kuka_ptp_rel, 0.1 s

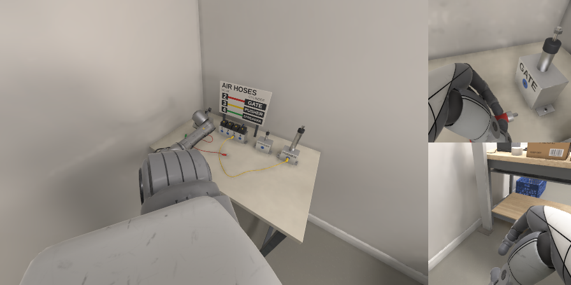R joints -6 32 -21 135 -1 -74 87, 505 -271 910, 37 44 -82, 77 -64 0, 10, tips 17 32 122, 18 70 124, 7 47 80, -11 44 72. L joints -15 46 32 81 16 -68 110, 307 904 872, 54 17 -82, 53 -83 18, 0, tips 18 -40 122, 19 -62 123, 7 -49 68, -11 -47 60. Torso joints 777. Base. Head 70 41. Camera 80 81 1484, 25 71 -66, 94 -34 0

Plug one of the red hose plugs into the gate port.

R: PTP_REL {A1 0.04, A2 0.02, A3 0.02, A4 0.02, A5 0.06, A6 -0.05, A7 0.00}
R: GRIP(10.5)
L: PTP_REL {A1 1.27, A2 1.41, A3 -0.45, A4 -4.78, A5 1.11, A6 2.39, A7 -1.36}
